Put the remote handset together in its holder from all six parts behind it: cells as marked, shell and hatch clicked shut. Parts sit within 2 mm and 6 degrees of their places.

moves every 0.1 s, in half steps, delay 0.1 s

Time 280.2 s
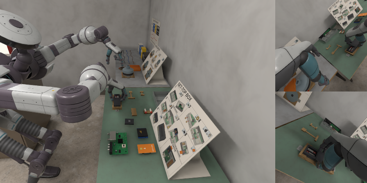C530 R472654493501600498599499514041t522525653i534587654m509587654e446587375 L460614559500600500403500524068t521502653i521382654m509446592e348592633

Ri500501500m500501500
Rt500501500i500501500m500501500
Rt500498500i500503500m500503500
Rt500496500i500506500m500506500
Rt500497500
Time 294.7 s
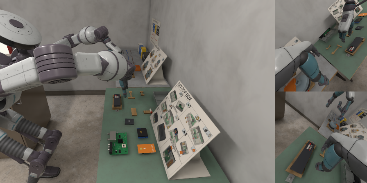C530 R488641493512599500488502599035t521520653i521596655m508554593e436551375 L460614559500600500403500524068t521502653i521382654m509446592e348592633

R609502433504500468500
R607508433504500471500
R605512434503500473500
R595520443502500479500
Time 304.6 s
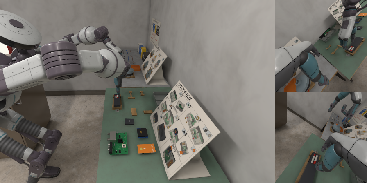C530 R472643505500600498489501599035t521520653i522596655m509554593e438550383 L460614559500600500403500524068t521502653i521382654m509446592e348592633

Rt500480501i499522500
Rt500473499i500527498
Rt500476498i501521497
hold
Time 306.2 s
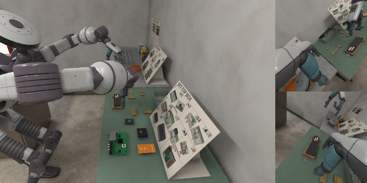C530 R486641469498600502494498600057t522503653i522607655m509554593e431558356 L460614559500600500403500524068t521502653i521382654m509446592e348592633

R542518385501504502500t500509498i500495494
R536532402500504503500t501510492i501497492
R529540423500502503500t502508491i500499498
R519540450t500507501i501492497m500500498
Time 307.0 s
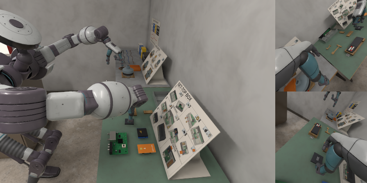C530 R497652441496600503497497600037t523518646i523596642m509555593e425570340 L460614559500600500403500524068t521502653i521382654m509446592e348592633

Rt500500497i500501500m500500501
Rt500495496i499506500m500500502
R500508500
R501524502t500497499
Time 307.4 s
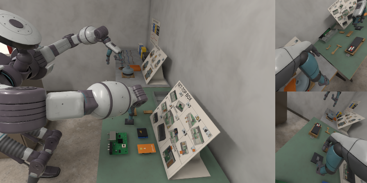C530 R496652441496600503497497600032t523522642i523594642m509555592e425569340 L460614559500600500403500524068t521502653i521382654m509446592e348592633

R501538502
R501544502
R500540500
R500532500
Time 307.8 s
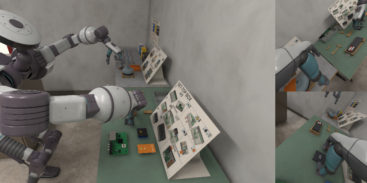C530 R497659442496600503497497600036t523519641i523597642m509555593e427572341 L460614559500600500403500524068t521502653i521382654m509446592e348592633

R500518500
hold
hold
hold
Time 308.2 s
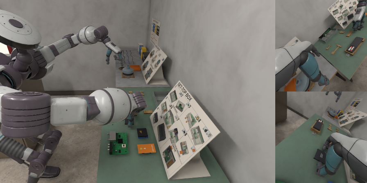C530 R497661442497600502497498600036t523519640i523597642m509555593e427574341 L460614559500600500403500524068t521502653i521382654m509446592e348592633

Rt501502497i501498497
Rt501506493i502495492
R500506500
Ri501496497
Rt500502499i500496500
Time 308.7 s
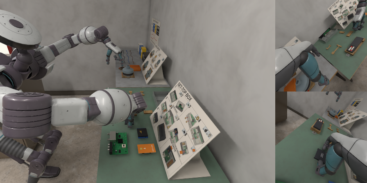C530 R497662442496600502497497600029t524524634i525592635m509555593e427575341 L460614559500600500403500524068t521502653i521382654m509446592e348592633

Rt500502500i500495500
Ri500495500
Rt501503500i501495500
Rt500501500i500499500
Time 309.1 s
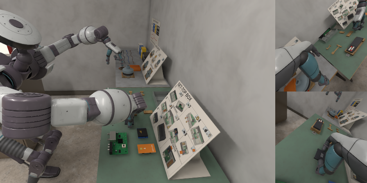C530 R497662442496600503497497600024t524526634i525587636m509555593e427575341 L460614559500600500403500524068t521502653i521382654m509446592e348592633

Rt500503499i500498499m500500498
Rt500504498i500497498m500499496
Rt501504499i501496499
Rt500504499m500500496
Rm500500496
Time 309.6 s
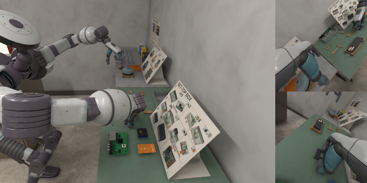C530 R497662442496600503497497600023t524527634i525587635m509554589e427575341 L460614559500600500403500524068t521502653i521382654m509446592e348592633

Rm500500496
Rm500500496
hold
Rm500501497
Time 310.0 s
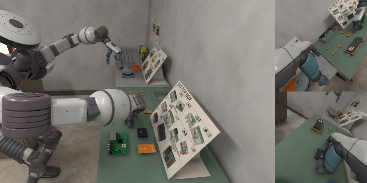C530 R497662442496600503497497600023t524527634i525587636m509554584e427575341 L460614559500600500403500524068t521502653i521382654m509446592e348592633

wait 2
R500500500
R500498500
R500494500
R500486500
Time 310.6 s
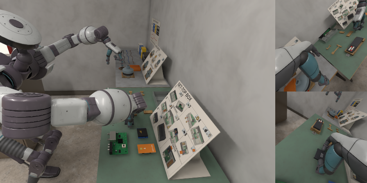C530 R497662442496600503497497600024t524527634i525587636m509555581e427575341 L460614559500600500403500524068t521502653i521382654m509446592e348592633

R500482500
R500480500
R500480500
hold
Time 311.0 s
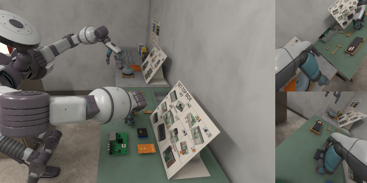C530 R497659442496600503497497600024t524527634i525587636m509555581e427573340 L460614559500600500403500524068t521502653i521382654m509446592e348592633

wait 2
R500500500
hold
R498488501
R498468504500496500500
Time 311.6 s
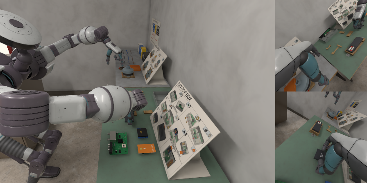C530 R497657442496600503497497600024t524527634i525587636m509555581e426572340 L460614559500600500403500524068t521502653i521382654m509446592e348592633

R493444522500482500500
R482428547500464500500e521474541
R471432574498446501500
R465450590498432504500
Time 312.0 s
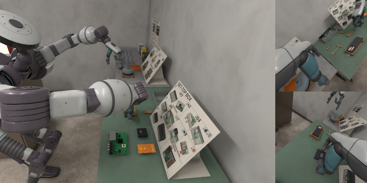C530 R495648446496600503485497599024t524528634i525587636m509555581e428569343 L460614559500600500403500524068t521502653i521382654m509446592e348592633

R463474597498426504500
R463488597498424504500
R463496594498426504500
R462498592498424504500e552514630
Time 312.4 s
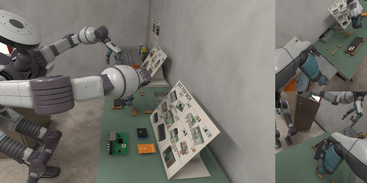C530 R487640464495600499440498580024t524528634i525587636m509555581e439569363 L460614559500600500403500524068t521502653i521382654m509446592e348592633

R462502592498424504500e545512637
R462504595501424504500e537508643
R461514598499426506500e529516643 Le503508500
R460516604498428504500
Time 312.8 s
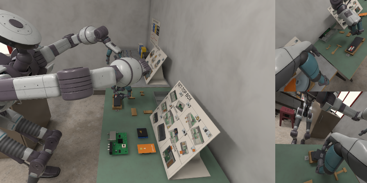C530 R479641482494600497408496539023t524528634i525587636m509555581e447572389 L460614559500600500403500524068t521502653i521382654m509446592e348592633

R461526598498436501500
R465536583498450501500
R475540559498468501500
R484538536500484500500
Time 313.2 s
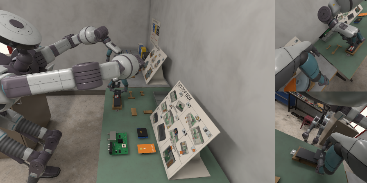C530 R471645500494600494400494496024t524528634i525587636m509555581e450577415 L460614559500600500403500524068t521502653i521382654m509446592e348593633

R493530517500494500500
hold
hold
R500500500
